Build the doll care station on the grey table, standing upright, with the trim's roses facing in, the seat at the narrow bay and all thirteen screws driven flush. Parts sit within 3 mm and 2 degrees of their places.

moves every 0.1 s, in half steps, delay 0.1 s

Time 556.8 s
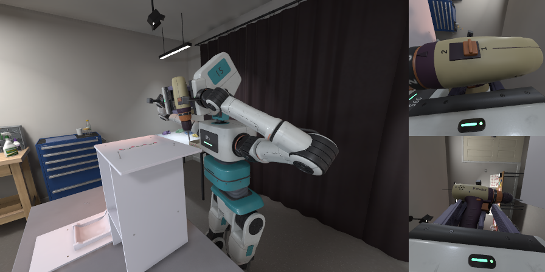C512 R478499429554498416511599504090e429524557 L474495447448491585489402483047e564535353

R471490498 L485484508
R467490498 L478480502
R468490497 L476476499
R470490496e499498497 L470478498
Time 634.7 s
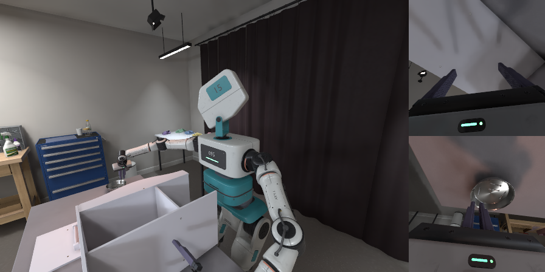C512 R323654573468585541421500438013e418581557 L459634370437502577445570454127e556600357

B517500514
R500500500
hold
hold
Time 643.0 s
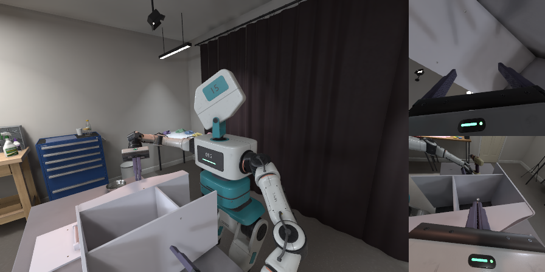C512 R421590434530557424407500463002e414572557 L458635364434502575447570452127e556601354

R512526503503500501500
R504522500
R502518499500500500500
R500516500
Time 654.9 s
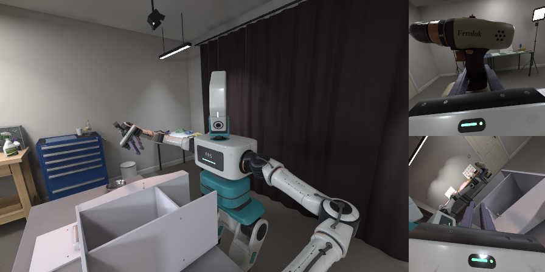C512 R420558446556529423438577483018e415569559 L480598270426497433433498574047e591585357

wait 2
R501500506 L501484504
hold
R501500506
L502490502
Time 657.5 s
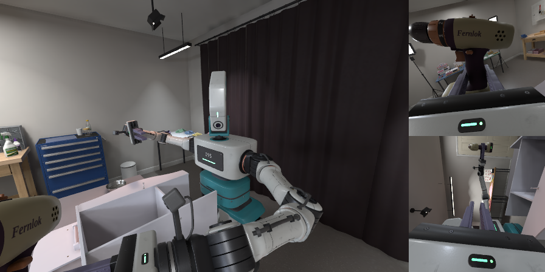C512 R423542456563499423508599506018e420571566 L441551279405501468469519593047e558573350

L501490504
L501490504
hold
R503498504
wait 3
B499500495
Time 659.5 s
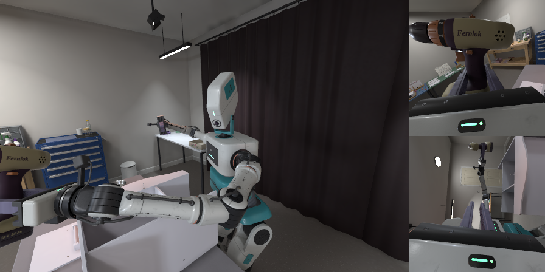C512 R434542510525499403510600502018e477571611 L376551341401501511511520597047e512573356

R503500498
L507492493
hold
R502498503
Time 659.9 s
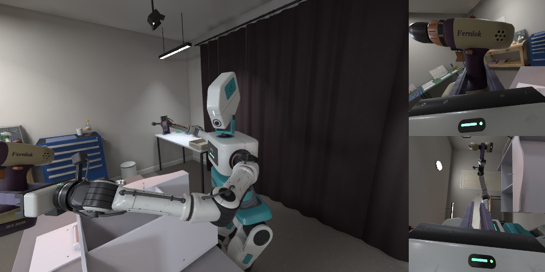C512 R436542513522499402510600502018e482571613 L373551346401501514514519597047e509573357

hold
hold
hold
L504492502
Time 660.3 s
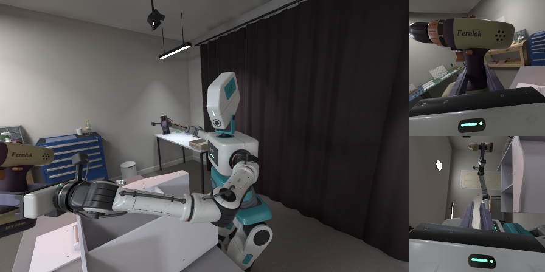C512 R436542513522499402510600502018e482571613 L373551346401501514514519597047e509573357

E486507
E459520
E428535
E407546
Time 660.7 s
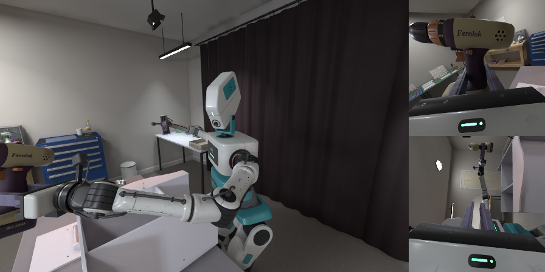C512 R436542513522499402510600502018e482571613 L373552346401501514514519597047e509573357

E404547
E423538
hold
hold
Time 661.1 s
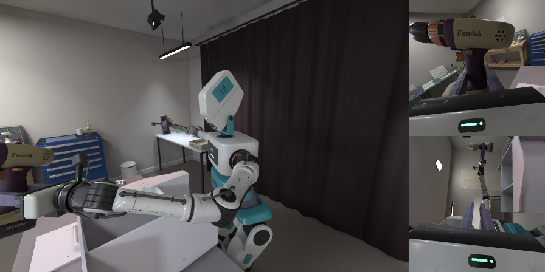C512 R436542513522499402510600502018e482571613 L373552346401501514514519597047e509573357

hold
hold
hold
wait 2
R504500497500500500540 L500488527487506503500
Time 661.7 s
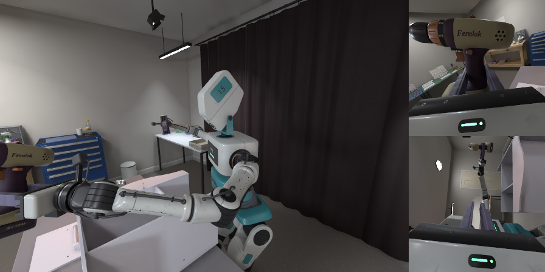C512 R436542513522499402510600502018e482571613 L373552346401501514514519597047e509573357

R504500493500500500540 L499488551473512505500
R503500490500500500540 L498486577462518508500
R501500489500500500540 L500484585457520510500
R503500486499500502538 L504484591455522514500
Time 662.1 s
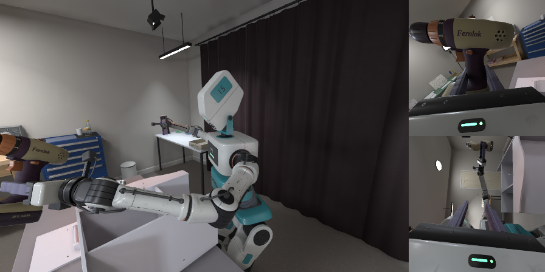C512 R435543511522500403510599502071e481571612 L372551360403501526524544587047e507575358

R504500484 L508486589456522516500
R503500481 L511484586458522517500
R501500480 L512482584458522517500e489502508
R502502479 L516480581459520520500e488498505
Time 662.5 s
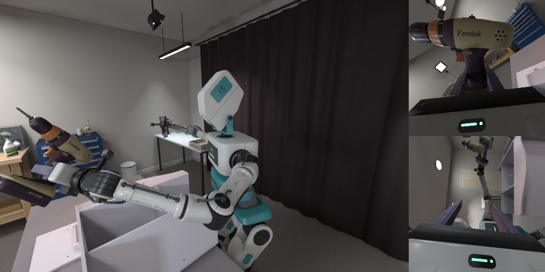C512 R435543507522499403509600502090e479571612 L373550377408501540529570565047e505577360

R503502477 L518482580458520522500
R502500474 L522484578459520524500
R502500474 L524482574463520526500
R502502474 L526484569463520526500
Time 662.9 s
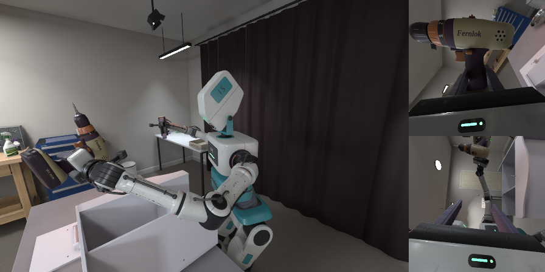C512 R435543501522499403509600502090e476571610 L377548394416501554522591534047e503579361

R502502474 L530480566463520529500
R502502474 L531480564465518530500
R502502474 L532480561467518531500
R500500473 L535482560466518532500
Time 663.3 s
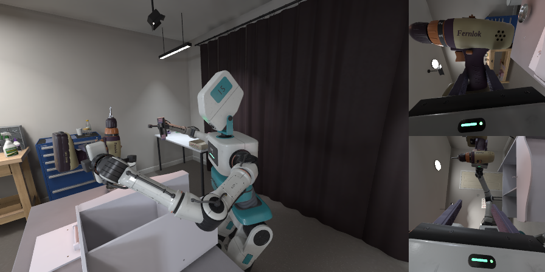C512 R435544494522499403509600501090e472571607 L384546410426500567500600500047e500582363

R500502473 L535482555468516533500e498506504
R502502474 L537482552470516534500e498506504
R503500475 L538482550472516535500e495510506
R503500472 L539484548473516536500e495512506
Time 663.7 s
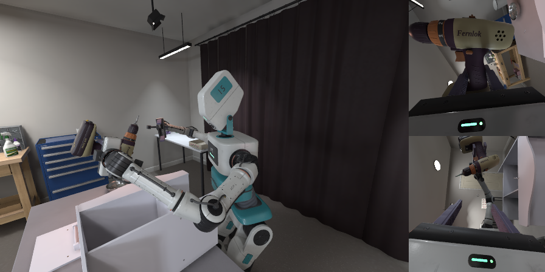C512 R435544489522499403509600502090e470570605 L390544420434500575475594478047e499583364

R501502471 L540484545473516536500e497512505
R500502473 L540484540472516538500e495508506
R502500474 L540482537474514539500e495508506
R502500474 L540484536476514539500e500512504
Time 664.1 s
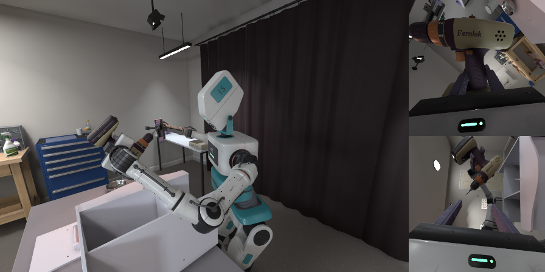C512 R434545483522499403509600501090e466570603 L398543430443499582445575463047e498586365

R502502474 L541486534476512539500e497512505
R500502473 L541484529478512540500e500512504
R501500476 L539486526480512537500e501508503
R501500485 L526488515489508522500
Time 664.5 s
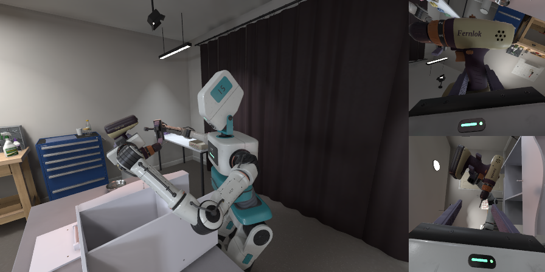C512 R434545476522499403509600501090e462570599 L408541437453498588419541458047e497589367

hold
hold
hold
hold
R502498501501500498500 L502494501
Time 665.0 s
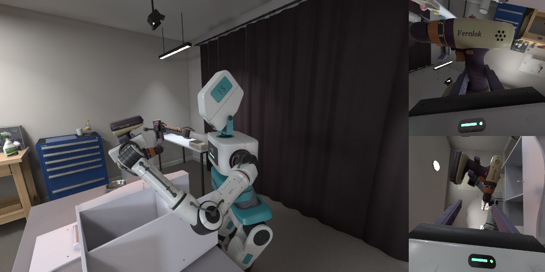C512 R434546475522499402509600501090e462570598 L409541438454498589418538458047e497590367

L503496499504500497500
R501500498 L503498499
hold
hold
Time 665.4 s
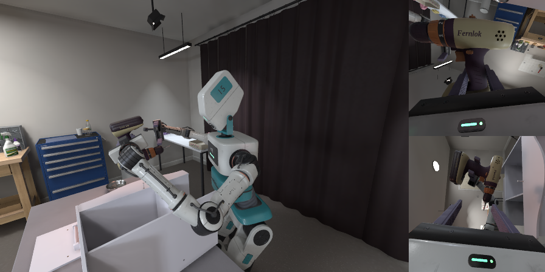C512 R434546475522500403510599502090e462570598 L409541438454498589418539459047e497590367

hold
R503500490 L520492510492504516500
R502500479 L537490520482508536500
R503500472 L544490524481510544500
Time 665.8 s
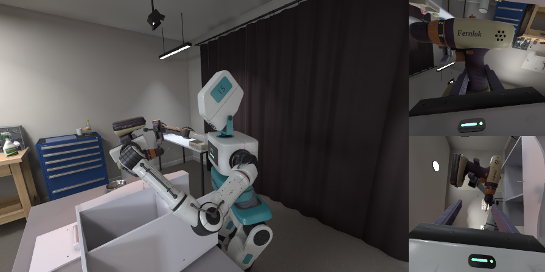C512 R434546472522500403510599502090e460569597 L413541440457498590412523459047e497592367

R502500474 L542488519482510545500
R501502476 L541492516482510545500
R501500476 L540490513482508545500e502508501
R502500479 L540492513482508545500e504508500
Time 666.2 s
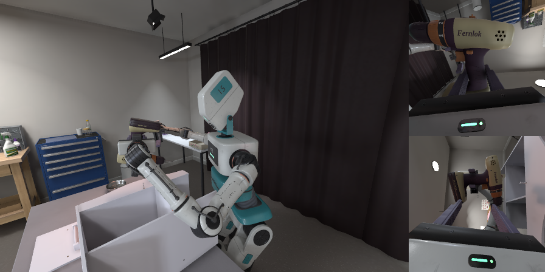C512 R434546467522500403510599502090e457569593 L422541444465498594408484465047e497595368

R501500480 L539492511484508546500e504510502
R501502480 L539496511484508546500
R501502480 L537496507485506544500
R502500483 L538496505486506547500
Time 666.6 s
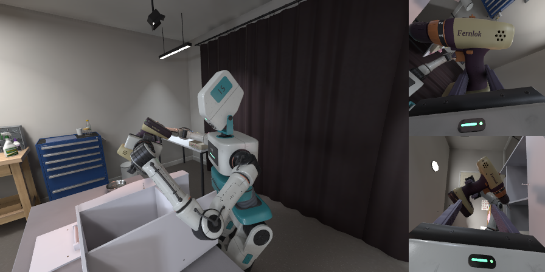C512 R434547462522500403510599502090e456569591 L429541445470498595417451473047e498597369

R501500485 L538496505486506547500
R501500485 L536498504486506547500
R500500487 L535498502488504547500
R502500487 L533500501488504547500e506514501
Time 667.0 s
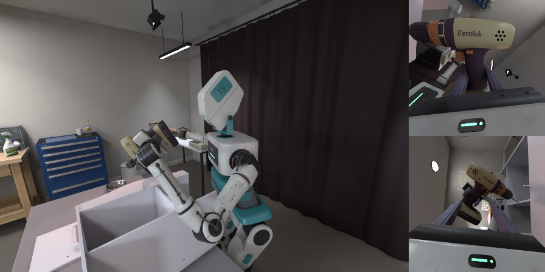C512 R433547459522500403510599502090e453569588 L437542446475499597443419484047e499602370

R504500488 L531500500489504546500e506512501
R503500490 L525500499489504539500e505512503
R500500491 L522500500490502533500
R499500493 L518498500494502526500
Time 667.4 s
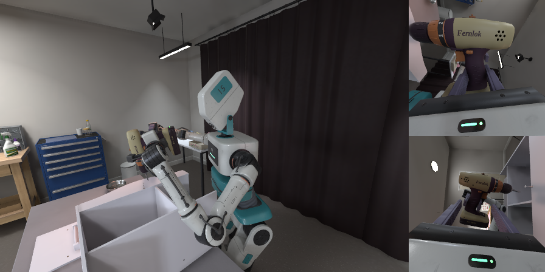C512 R433547456522500403510599502090e452568586 L442543446477500597468406492047e500604371

R501500494 L513498500495502520500
L507496499496500512500
hold
hold
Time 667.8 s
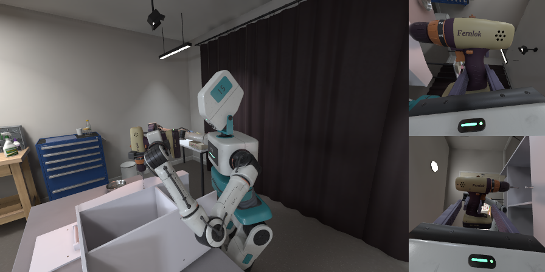C512 R433547455522500403510599502090e452568585 L445543445478500598479402496047e500606371

L502494501501500503500
L502494501500500504500
hold
hold
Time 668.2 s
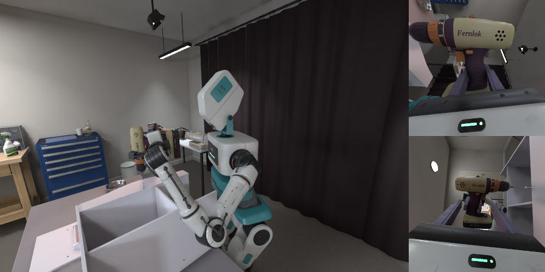C512 R433547455522500402510599502090e452568585 L445543445478500598481402496047e500606371

R508504479 L500504509499500502500
R512508457 L498512517498500504500
R513510446502500501500 L498508513
R512508448
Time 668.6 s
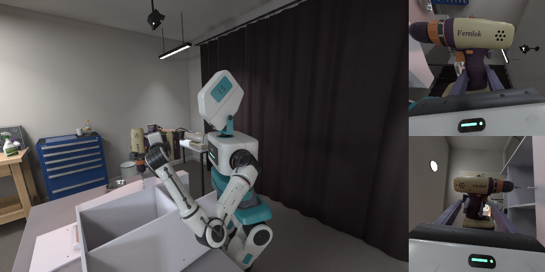C512 R435549447522500403510599502090e449568580 L444546448478501598481402497047e500607372

R513506451499498502500e483492463
R512504453
R512502453
R513500455
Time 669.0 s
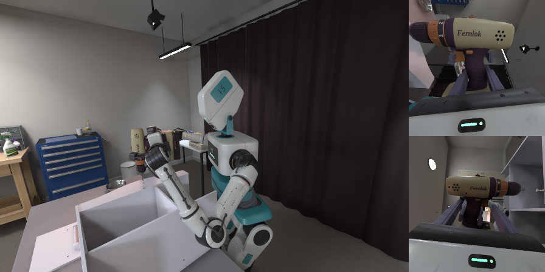C512 R437550438524500403509600502090e446567574 L444546448478501598481402497047e500607372

R512500457
R511500463
R509500478
R504498493
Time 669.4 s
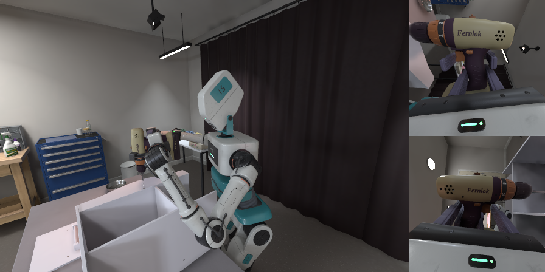C512 R439550429523500403509600502090e443565565 L444546448478501598481402497047e500607372

hold
hold
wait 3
R502504501 L502498501
R502510501500502500500 L503502499
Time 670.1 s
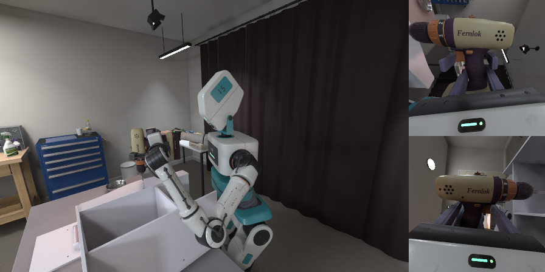C512 R439550428523500403509600502090e443565565 L444546448478501598481402497047e500607372

R499510502 L503504499
R501506503501502498500 L502502501
R501506503 L501500503
R502506501 L502500501
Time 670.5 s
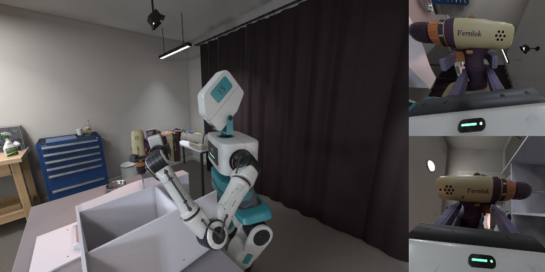C512 R439552429522500402510599502090e443566566 L444548447478501598481402496047e501609372

R500506500 L502500501
R502504501 L500498500
L502496501
hold
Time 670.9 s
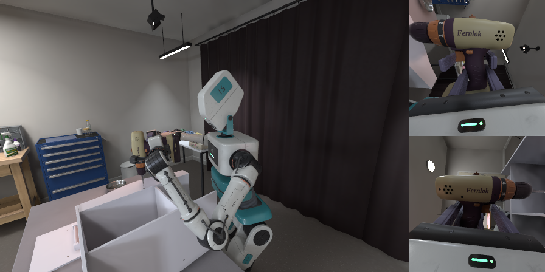C512 R439554429522500402510599502090e443567566 L444549447478501598482402496047e502610372

R500498500
L500494500
hold
hold
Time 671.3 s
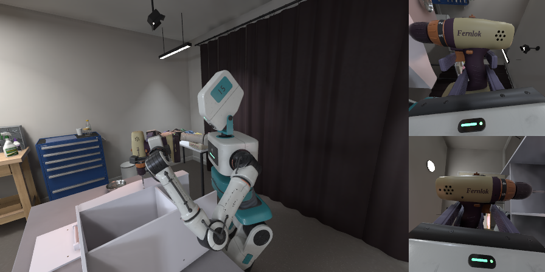C512 R439554429522500402510599502090e443567566 L444549447478501598482402496047e502610372

hold
hold
hold
R502502501 L502496501
R502504501501500498500 L502498501500500500500
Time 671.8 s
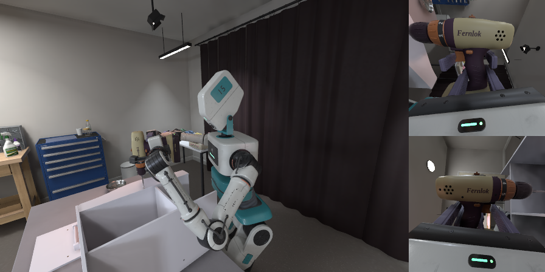C512 R439554429522500402510599502090e443567566 L444549447478501598482402497047e502610372

R500504500501500498460
R500500500501500498460 L500500500501500498500
R502500501501500498460 L500500500
R502502501500500500460 L500502500
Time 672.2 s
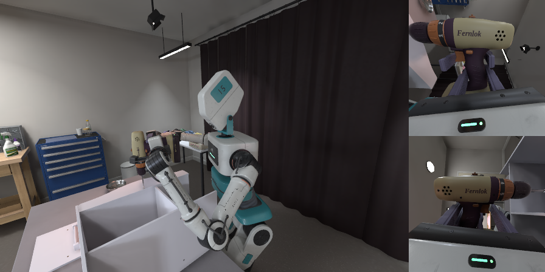C512 R439552429522500402511599502067e443566566 L444549447478501598482402497047e502610372

R498518499501500498490 L498504499
R496522498500500496490 L498504499
R498524499501500494490 L501506498
R496524498502500492490 L499508497502500496500
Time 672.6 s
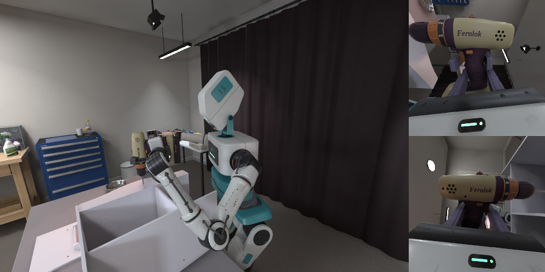C512 R440554429522500402509600502062e443568566 L444551448478500598483402496047e502611373

R496524498504502493490 L498508499
R494526499504500493490 L498508499
R496526500502500492490 L498510499499502493500
R494526499502500492490 L499510497
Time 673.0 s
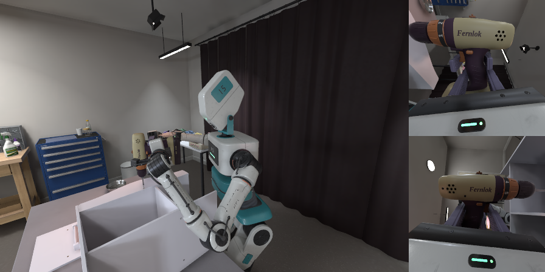C512 R440555429522500402510600502061e443568566 L444552448477500597483402496047e503612373

R495526497 L499510497
R495526497 L497510496
R495526497 L497510496
R494526499
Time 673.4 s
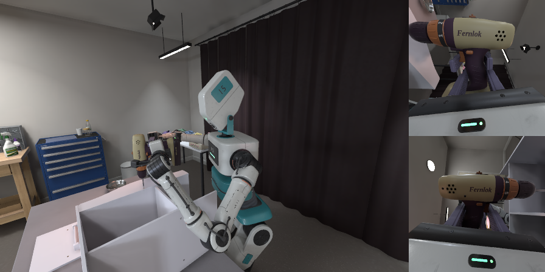C512 R440556429522500402509600502060e443569566 L444553448478500598483402496047e504613373

R494526499 L497508496
R495526497 L497508496
R495526497 L499508497
R495524497 L499508497
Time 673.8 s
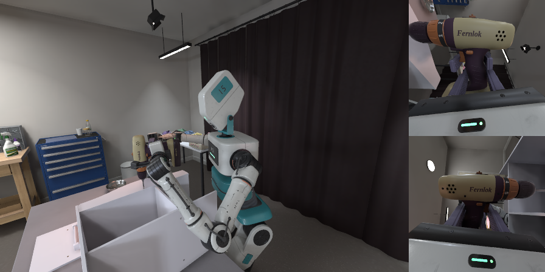C512 R440557429522500402510600502060e443570567 L444554448478500597483402496047e504614373

R495524497 L499508497
R495524497 L499508497
R495524497
R495524497 L499506497
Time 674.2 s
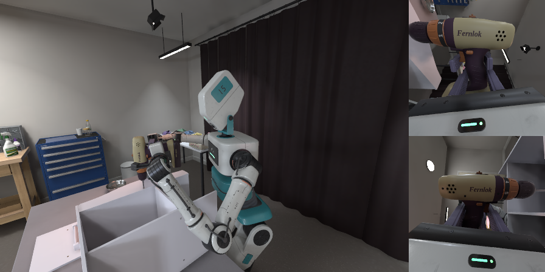C512 R440559429522500402510599502060e443571567 L444556448478500597482402496047e505615373

R496524498 L500506496
R496524498 L500506496
R495526497 L500508496
L499510493
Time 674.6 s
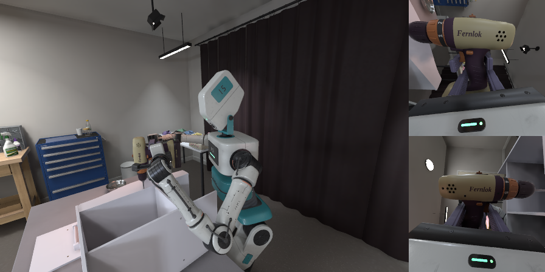C512 R440559429523500403509600503060e443571566 L444556448477499597483402495047e505616374

R493528496
L497510492
hold
hold
R490526497501502489530
